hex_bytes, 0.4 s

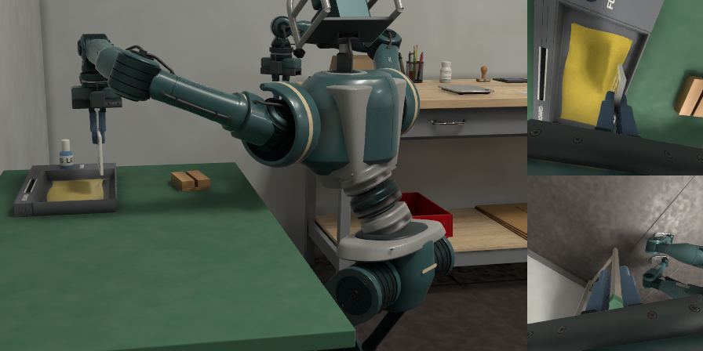R 51 287 2164, -1 100 -1, 88 0 -48, 16. L -383 318 1704, 0 100 0, 96 0 27, 5. Base. Camera 1285, 0 23 97, 100 -1 0

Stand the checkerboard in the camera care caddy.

800800800800800800D9B7A437380E7F48038A1FF6800800800
